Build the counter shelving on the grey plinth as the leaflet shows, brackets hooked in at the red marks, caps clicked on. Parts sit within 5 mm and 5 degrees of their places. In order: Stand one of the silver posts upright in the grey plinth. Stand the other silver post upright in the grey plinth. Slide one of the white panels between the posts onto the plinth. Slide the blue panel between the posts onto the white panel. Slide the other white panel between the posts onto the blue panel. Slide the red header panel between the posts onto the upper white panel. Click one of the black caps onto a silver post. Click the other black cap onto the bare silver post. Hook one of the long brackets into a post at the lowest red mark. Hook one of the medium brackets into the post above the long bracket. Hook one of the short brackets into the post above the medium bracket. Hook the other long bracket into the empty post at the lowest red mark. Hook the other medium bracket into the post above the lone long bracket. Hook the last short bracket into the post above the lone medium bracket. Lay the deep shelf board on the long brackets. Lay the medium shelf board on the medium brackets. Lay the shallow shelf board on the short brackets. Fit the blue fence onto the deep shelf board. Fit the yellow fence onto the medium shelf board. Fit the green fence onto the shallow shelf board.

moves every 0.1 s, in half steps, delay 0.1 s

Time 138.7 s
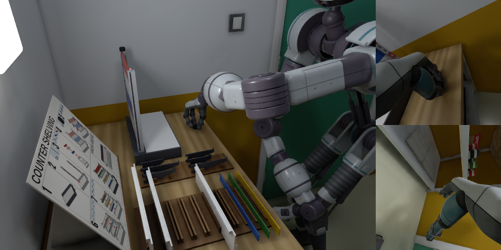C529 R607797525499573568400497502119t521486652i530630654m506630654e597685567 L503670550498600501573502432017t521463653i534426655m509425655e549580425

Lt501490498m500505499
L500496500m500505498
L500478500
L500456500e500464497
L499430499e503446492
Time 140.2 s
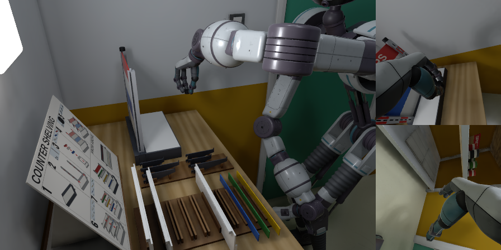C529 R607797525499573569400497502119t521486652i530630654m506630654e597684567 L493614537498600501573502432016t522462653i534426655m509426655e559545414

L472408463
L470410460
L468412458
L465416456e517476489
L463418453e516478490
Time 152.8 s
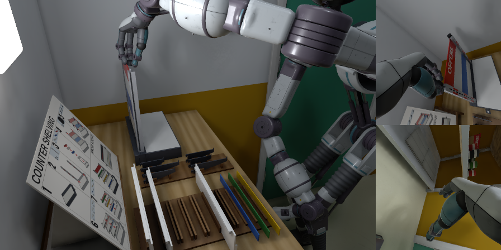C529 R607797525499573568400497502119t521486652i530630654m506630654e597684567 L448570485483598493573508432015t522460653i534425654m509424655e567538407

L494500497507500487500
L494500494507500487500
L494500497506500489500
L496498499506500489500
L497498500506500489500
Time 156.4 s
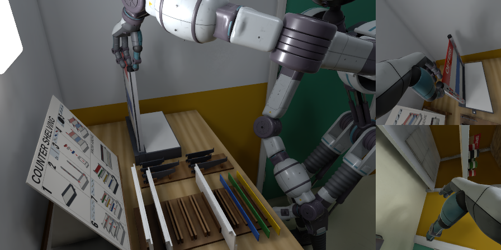C529 R607797525499573568400497502119t521486652i530630654m506630654e597685567 L448572485498600502573503432032t521468654i534416654m509416655e562542410

hold
hold
hold
hold
Lt500495500i499502501m500504500
Lt500493500i499504501m500506500
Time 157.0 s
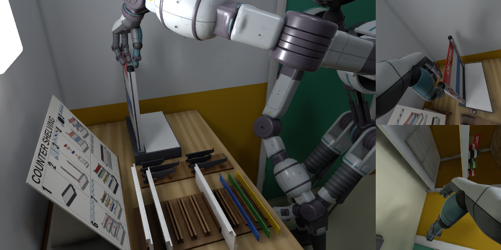C529 R607797525499573568400497502119t521486652i530630654m506630654e597685567 L448570484498600502573503432032t521468654i534416654m509416655e563541410

Li499505500m500506500
Lt500495499i500507499m500506499
Lt500495500i500507500m500506500
Li500505500m500505500
Lt500496500i500505500m500505500
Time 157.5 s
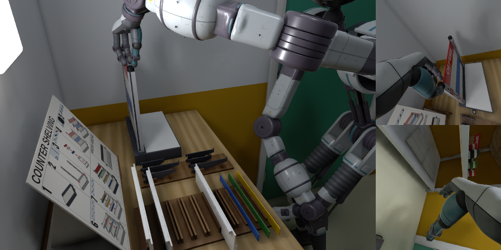C529 R607797525499573568400497502119t521486652i530630654m506630654e597685567 L448570484498600502573503432013t521459653i534425655m509426655e563541410

Lt500495500i500506500m500506500
Lt500495500i500506500m500505500
Lt500495500i500506500m500506500
L500502500t500495500
L500510500t500496499i500503499m500502499
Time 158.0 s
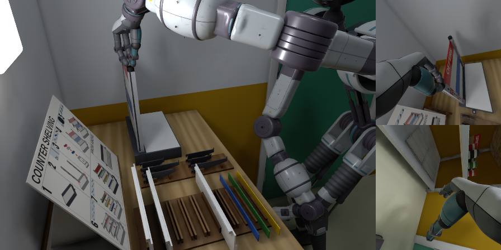C529 R607797525499573568400497502119t521486652i530630654m506630654e597685567 L448570484498600502573503432000t522452653i534434655m509434655e563541410

L500518500t502481493i498510496m499509495
L499524499t504467485i496517493m499515492
L497532497t506459478i494522490m498519490e499510496
L494540497t505465482i495518492m498515492e500514494
L492550497t504469485i495515493m498512494e502516493
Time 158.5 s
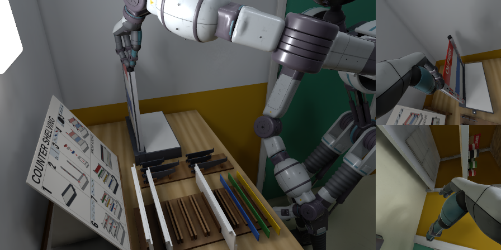C529 R607796525499573568400497502119t521486652i530630654m506630654e598684566 L448572484497600502573504432000t522446652i534438654m509440652e563542410

L489558497t504472487i498515493m499509496
L489562494t503474488i500514494m498506498
L490562496500500494500t502476490i497511495m498505499
L489560494t503470486i495513494m498507498
Lt504469485i495515493m499508498
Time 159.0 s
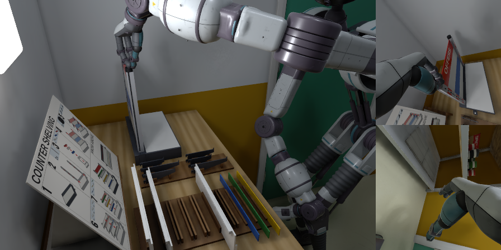C529 R607796525499573568400497502119t521486652i530630654m506630654e598684566 L448573485496600502573505432000t522446652i533437654m508443649e563543410

Lt504468484i496516492m499508497
Lt505468484i497517492m500508498
Lt506468483i498518491
L486548494t504472486i498517492m501505499
L489528497t500489495i498504497m500494502
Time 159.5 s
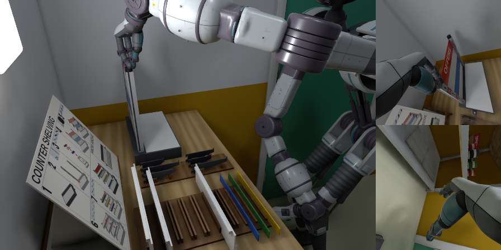C529 R607796525499573568400497502119t521486652i530630654m506630654e597684567 L448574484496600502573504432000t524443651i537437654m508447648e563543409

L490508501t497513501i496486501m502480505
L490490501t497523503i498486500m502477506
L493482501t496525503i500488500m502478506
L499486501t498514502i500493500m501481505
Lt500504500m499491501
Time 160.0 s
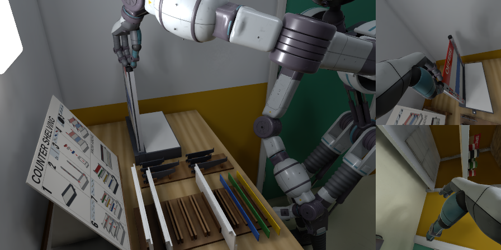C529 R606797525499573568400497502119t521486652i530630654m506630654e597684567 L447571485499600502573503432022t521465653i534421654m510423654e562542411

L503500500m499497500
Lt500499500m499501500
L497506500
L497508500e503494500
L500516500e504498496
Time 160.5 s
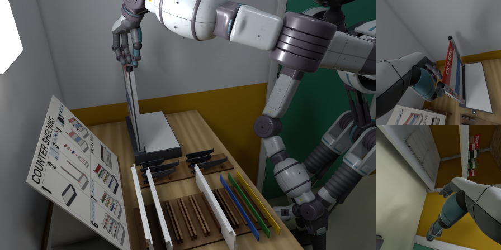C529 R607796525499573568400497502119t521486652i530630654m506630654e597685567 L447571485498600503573503432027t521465653i534419655m509418654e562541411

L503518500
L500518500
L499520499
hold
hold
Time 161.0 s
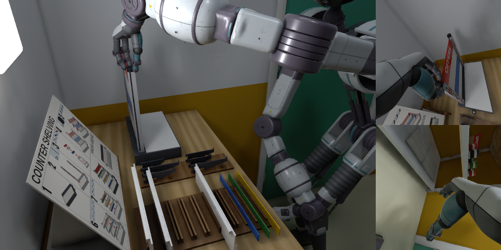C529 R607796525499573568400497502119t521486652i530630654m506630654e597684567 L447575484498600502573503432027t521465653i534419655m509418655e562543410

hold
L500502500t500499500i500502500m500501500
L500504500t500496500i500505500m500505500
Lt500496500i500505500
Lt500496500i500505500m500505500
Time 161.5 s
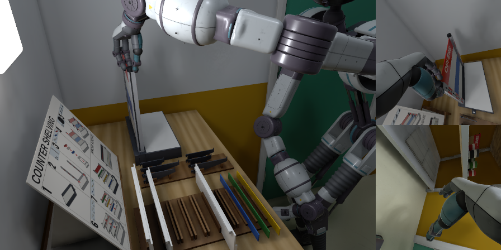C529 R607796525499573568400497502119t521486652i530630654m506630654e597684567 L447575485498600502573503432021t522463653i534422655m509421655e562543410

Lt500501500i500505500m500501500
Li500506500
Lt500495499i499502499m500503499
L500500500t501487497i499503498m500506498
L500492500
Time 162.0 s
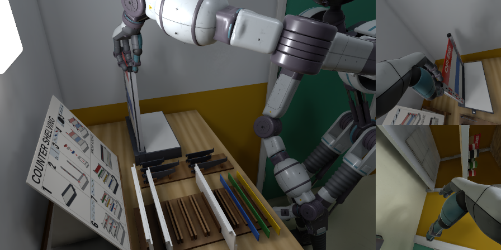C529 R607797525499573568400497502119t521486652i530630654m506630654e597684567 L447575485498600502573503432017t521463653i534426655m509423655e562543410

L500486500t501487497i499504499m500506498
L500486500t501487496i499506498m499508497
Lt501485496i499507498m499509496
Lt501484495i499508497m499510496
L501492501t501483494i498508497
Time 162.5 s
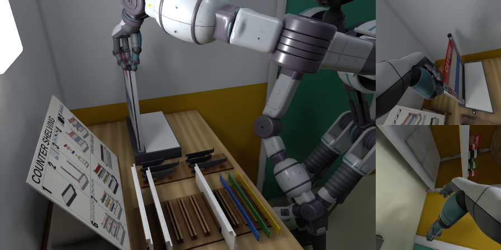C529 R607797525499573568400497502119t521486652i530630654m506630654e597684567 L447574485498600502573503432015t522460653i534426654m509423655e562543410

L501498501t501487496i499506498m500507497
L500508500t500496499i500502500m500502499
L501516499t500501500i500499500m500499500
L501510499
L500506500t500501500i500499500m500499500
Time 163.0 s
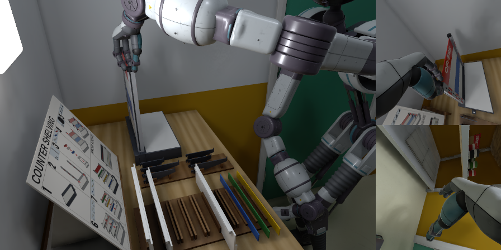C529 R607797525499573568400497502119t521486652i530630654m506630654e597684567 L447575485498600503573503432018t522462653i534425655m509422655e562543410

L500504500i500499500m500499500
L500500500t500503500i500496500m500497500
L500482500t500505500i500493500m500495500
L500466500
L500460500t500501500m500499499e501478510
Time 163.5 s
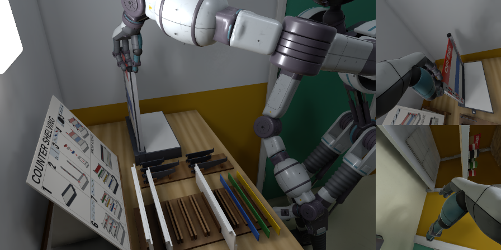C529 R607797525499573569400497502119t521486652i530630654m506630654e597684567 L447573485498600503573503432027t521466653i534419655m509418655e562542410

L500466500e501476510
L501480501e500488506
hold
L499504499
hold
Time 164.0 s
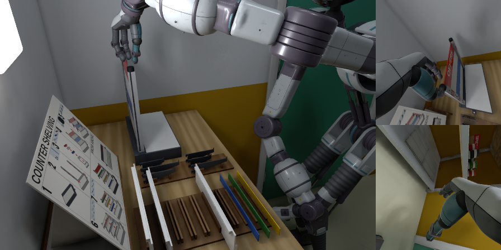C529 R607797525499573568400497502119t521486652i530630654m506630654e597685567 L448568485499600502573503432028t522466653i534417655m509418654e562540412

hold
hold
L523494498504506501500t500497500i499504500m501502500
L548492492507514502500t500495500i499505500m501506500
L571504481510522504500i500505500m500504500
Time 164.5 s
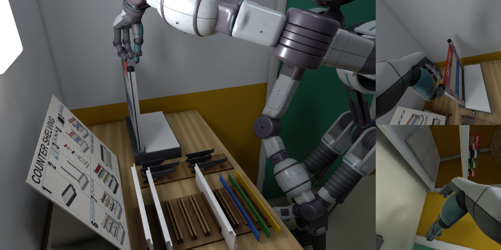C529 R607797525499573568400497502119t521486652i530630654m506630654e597685567 L452566484498600505570505429023t522464653i533421655m509420654e565541407

L584524477513528507500t500496500i500505500m500504500e549544422
L580552473511528509500t500496500i500505500m500504500e554556420
L568576473510528510500m500504500e549568430
L557598475508528511500m500501500e548578437
L551592475507526513500t500493498i499504499m500503499e548572446
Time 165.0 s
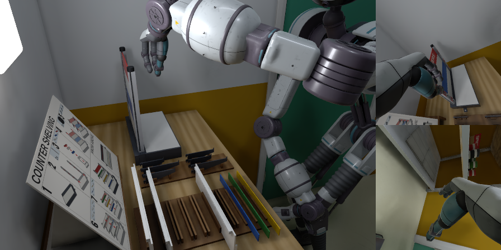C529 R607797525499573568400497502119t521486652i530630654m506630654e597685567 L471582479490598514548518414011t522458653i534427655m509426654e579557387

L551594475505522511500t499500500i500501500m500499500e545568454
L551596475504520510500t500495499i500503499m500503499e546566458
L553594477501518510500t500503501i501498500m500500501e549558461
L551596478498514510500t500502501e551550464
L551594478498510510500e551542467
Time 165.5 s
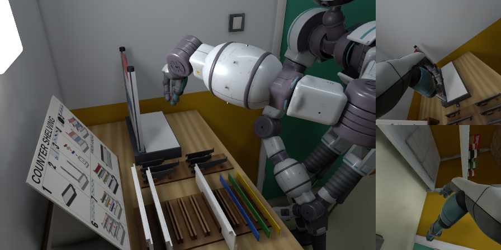C529 R607797525499573568400497502119t521486652i530630654m506630654e597684567 L485608472481597518530523408009t522456653i534428654m509427654e593573376

L553594480496508510500e551538470
L553596480493506510500e551534473
L551590481491502508500e551524475
L551594481491500508500e548520478
L551594481491500508500
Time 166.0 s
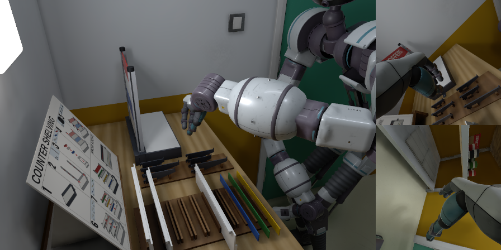C529 R607797525499573568400497502119t521486652i530630654m506630654e597684567 L499633467473595512525519405010t521457653i534427654m509427655e607581368

L550588482490498507500
L544580485490498507500
L536564488494500506500
L526544492496500504500
L513520496
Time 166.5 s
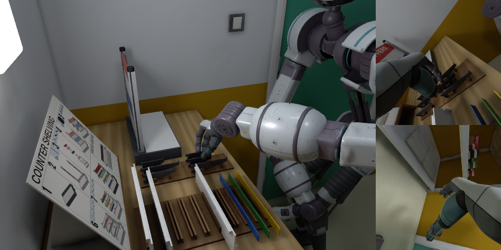C529 R607797525499573568400497502119t521486652i530630654m506630654e597685567 L509653463467594505524514404010t521457653i534427654m509427655e618586365

hold
hold
L497522500499500499500e491498503
L499544499496500499500
L500550500
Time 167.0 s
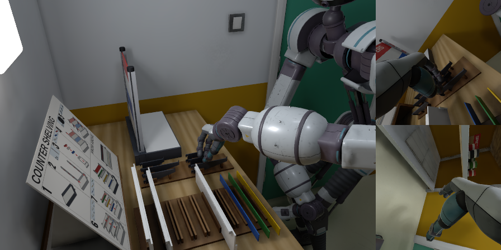C529 R607797525499573568400497502119t521486652i530630654m506630654e597685567 L510658462467594504524512404010t521457653i534427654m509427655e617587365

L500542500497500500500
L500524500
hold
hold
L499502501t500497500i500501500m500502500
Lt500494500i500504500m500505500
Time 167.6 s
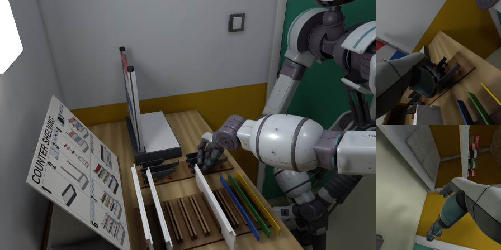C529 R607797525499573568400497502119t521486652i530630654m506630654e597685567 L510664462467594503524511404010t521457653i534427654m509428654e616589366

L499504501m500505500
Lt500495500i500504500m500505500
L501500501t500500499i500504500m500501500
Lt500500499i500505500
Lt501492497i499502499m499504498
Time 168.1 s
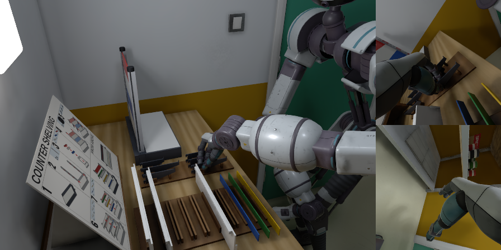C529 R607797525499573568400497502119t521486652i530630654m506630654e597685567 L510664463467594503524511404001t521454654i534432655m509432655e616589366

L500498500t502479493i498506497m499510495
L500478500t504468487i497511494m498514492
L499452501t504467486i497514494m498515492
L496428510500500503500t504469486e500472497
L491418525500500506500m500516492e490470501
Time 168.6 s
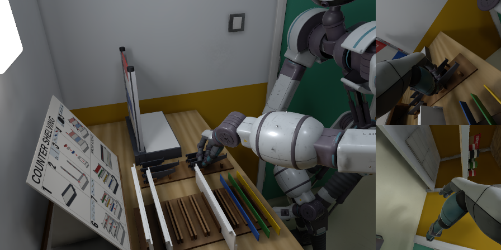C529 R607797525499573569400497502119t521486652i530630654m506630654e597685567 L510658463467594503524511404000t521450653i534432654m507433654e616586365

L477442556501498513500t504470487i496515494e469486511
L463478583503496517500e443504525
L456496595501496518500e427514534
L453498598500494517500
L455502600500492511500
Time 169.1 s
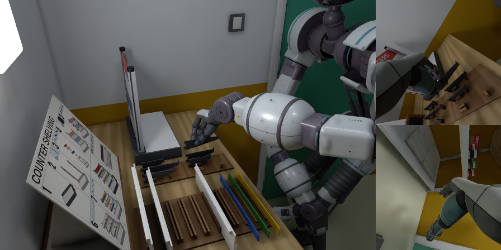C529 R607797525499573568400497502119t521486652i530630654m506630654e597685567 L500647482455589502525515404000t522450653i533432654m511434654e601587372

L453500601498492507500
L452500600499490504500
L449502600497490503500e413528574
L448500598497490503500e412520579
L449498600497492500500
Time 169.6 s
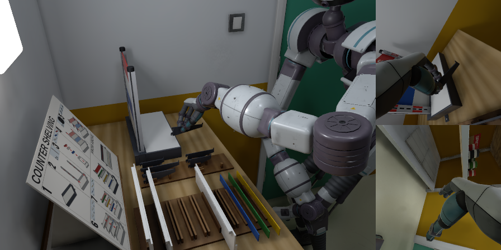C529 R607796525499573568400497502119t521486652i530630654m506630654e597684567 L487647508452587496533514407000t523450653i533432654m511434654e576594391

L450498598500492497500
L446492597500494497500
L446494597500496494500
L445492595502496493500e435492597
L445490595502496490500e439488601
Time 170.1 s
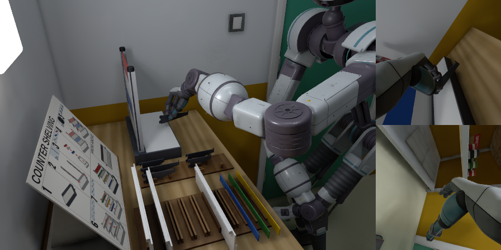C529 R607797525499573568400497502119t521486652i530630654m506630654e597685567 L472646534456590493539512409000t523450653i533432654m511434654e556596416

L443488594502496490500e445490604
L445490595502498490500t501470487e450490604
L441490591504498490500e457488605
L434492578503498492500e464490601
L430494560502498493500e473492593
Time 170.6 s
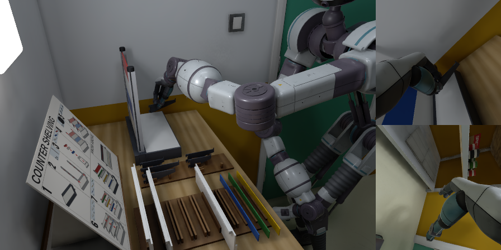C529 R607796525499573568400497502119t521486652i530630654m506630654e597684567 L456643559466594494543510410000t522450653i533432654m511434655e543592444

L439502529e483500566
L452502505503500500500e494500534
L473504493
L492502494
hold
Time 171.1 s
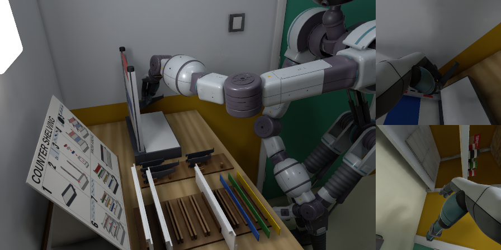C529 R607797525499573568400497502119t521486652i530630654m506630654e597684567 L444643564469595495544509410000t522450653i533432654m511434655e541592454

hold
L493498498500504503500
L487498496500508503500
L486498494500508503500
L487496496500506503500
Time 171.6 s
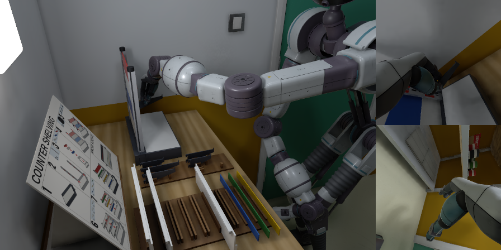C529 R607797525499573568400497502119t521486652i530630654m506630654e597684567 L442643564467594496540510409000t522450653i533432654m511434655e541592454

L486496497501504501500
L486498497
L489500500t500471487i498514494m496516491
L494498503
L497500506
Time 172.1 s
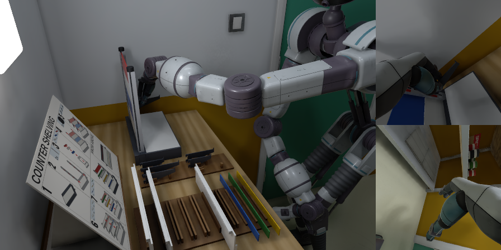C529 R607797525499573568400497502119t521486652i530630654m506630654e597684567 L439643563466594497538511408000t522450653i534432654m508433655e540593456

L497500508
L497498508
L497498506500502500500
L499498496500512500500m501514492
L500498486500522500500
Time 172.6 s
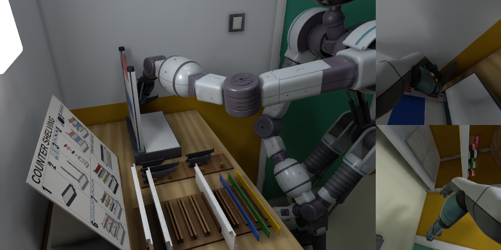C529 R607797525499573568400497502119t521486652i530630654m506630654e597684567 L438643564466594497537510407000t522450653i534431655m506435654e540593457

L499498479501526501500
L499502479501524501500
L499508487500514500500
L501514496
L504518501e500502497
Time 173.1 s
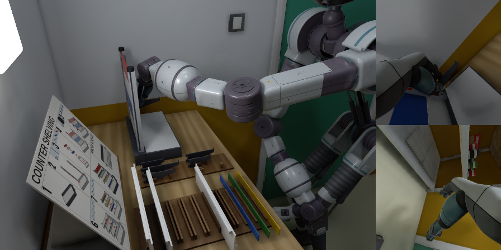C529 R607797525499573568400497502119t521486652i530630654m506630654e597684567 L438644561466594504520511403000t522450653i535432654m509434654e541597456

L507516502
L506508500
hold
hold
L501502501t499478491i497511495m499512494
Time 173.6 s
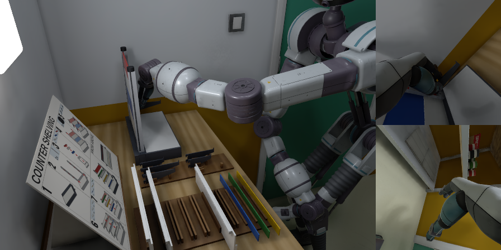C529 R607797525499573568400497502119t521486652i530630654m506630654e597684567 L439646561466594503520511403000t522450653i534432654m509434654e541597455

L501500501t500492497i499504498m499504498
L501498501t500501500i500499500m499500500
L503494500m500499500
L507480502i500499500
L511466503t500500499i500499500m500499500
L513460504t500502500i500497500m500497500
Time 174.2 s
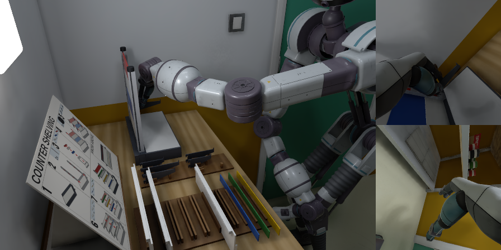C529 R607797525499573568400497502119t521486652i530630654m506630654e597685567 L441642561466594503520511403001t522452653i535430654m509432655e541595454

L511466503t500506500i500494500m500494500
L507482502i500496500
Li499499500
hold
hold
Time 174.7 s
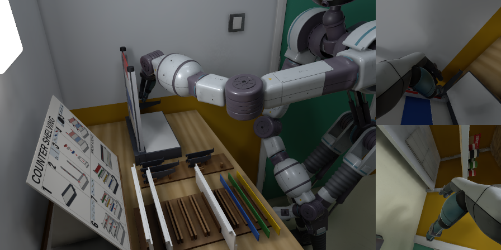C529 R607797525499573568400497502119t521486652i530630654m506630654e597685567 L442637562466594503520511403012t522458653i534426654m509426655e541593453

L512496483t500499500i500501500m500501500
L523492464500502497500t500497499m499502499e511494453
L536490443t501491498i499504499m499505498e517494431
L545488429500500497500t500500501i500501500m499500500e525496414
L552488419501500496500m500499501e531500409
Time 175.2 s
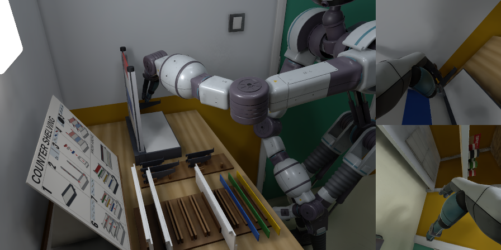C529 R607797525499573568400497502119t521486652i530630654m506630654e597685567 L450635551467594503520510402004t522453652i533428654m508429653e545592439

L554486417500500494500t499504501e537500409
L556492417500500494500e540502412
L558500419500500494500e544504413
L558506419e549506416
L558514419501500496500e552508419
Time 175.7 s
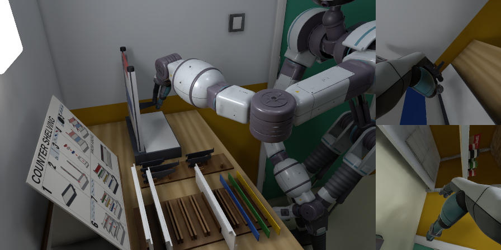C529 R607797525499573568400497502119t521486652i530630654m506630654e597684567 L465634529470595504520510403009t521457653i534428654m509427655e556593415

L559522420501500496500
L559530423500500494500
L558530425499498496500
L559532426e563506433
L561534427499498499500e565502435
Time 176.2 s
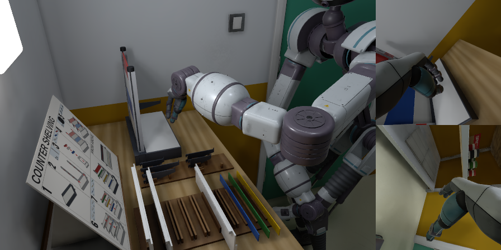C529 R607797525499573568400497502119t521486652i530630654m506630654e597684567 L482641508472596504522510403009t521457653i534428654m509427655e573596394

L561534427496496499500
L559538426496496499500
L556532429494496500500
L555534433494496500500
L549530441
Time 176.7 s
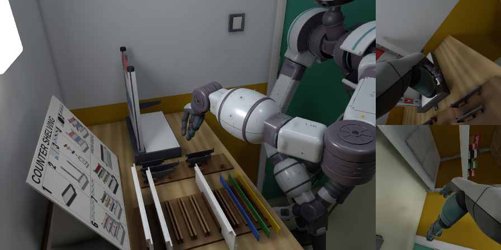C529 R607797525499573568400497502119t521486652i530630654m506630654e597685567 L498650488471596499525506403009t521457653i534428654m509427655e593598379

L539522454497498500500e549492470
L527516468
L513508485499498499500
hold
hold
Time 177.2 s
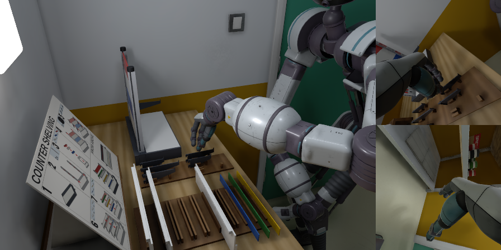C529 R607797525499573568400497502119t521486652i530630654m506630654e597684567 L505654480471596497527505404009t521457653i534428654m509427655e601597374

hold
hold
L499518499
L497538500499500499500
L499544501
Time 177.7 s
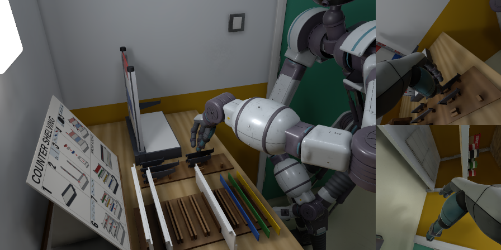C529 R607797525499573568400497502119t521486652i530630654m506630654e597684567 L504658480472596497527504404009t521457653i534428654m509427655e601598374

L499538501
L500522500
hold
hold
hold
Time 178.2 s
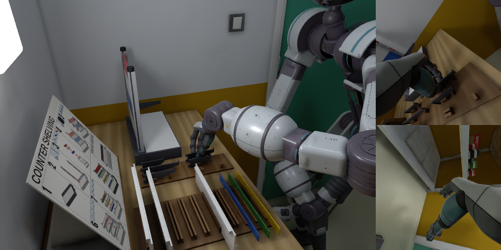C529 R607797525499573568400497502119t521486652i530630654m506630654e597684567 L504663480472596496527504404009t521457653i534428654m509427655e601601375

L500502500t500498500i500501500m500502500
Lt500495500i500504500m500505500
L501502499t500495500m500505500
L501502499t500495500i500505500m500505500
Lt500497500i500505500m500501500
L499500499t501494498i499502499m500503498
